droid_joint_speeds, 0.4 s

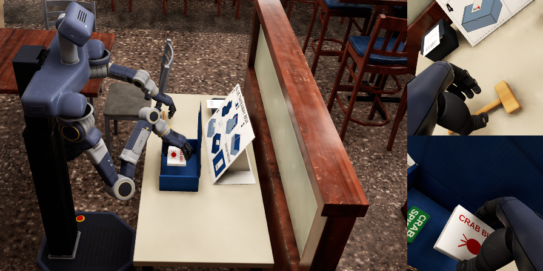R joints 13 33 -55 113 2 -105 45, 442 -42 130, 0 0 -100, 100 0 0, 75, tips 15 2 125, 21 91 125, 4 92 125, -12 93 121, -27 89 109. L joints 105 62 -110 123 37 -57 34, 377 330 64, 0 0 -100, -100 -9 0, 33, tips 15 -23 125, 21 -70 125, 4 -71 126, -13 -72 122, -28 -73 109. Torso joints 576. Base. Camera 433 -1497 1362, 6 79 -61, 100 -3 7

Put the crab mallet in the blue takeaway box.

[0.00, -0.01, 0.00, 0.00, -0.01, 0.00, 0.00, 0.37, -0.001, 0.003, -0.001, -0.001, -0.004, -0.002, 0.000, -0.001, -0.002, 0.000, 0.000, 0.000, 0.000, 0.000, 0.000, -0.01, 0.05, -0.11, -0.05, -0.06, 0.12, 0.08, 0.66, 0.000, 0.000, 0.000, 0.000, 0.000, 0.000, 0.000, 0.000, 0.000, 0.000, 0.000, 0.000, 0.000, 0.000, 0.000, 0.002, 0.000, 0.000, 0.000]
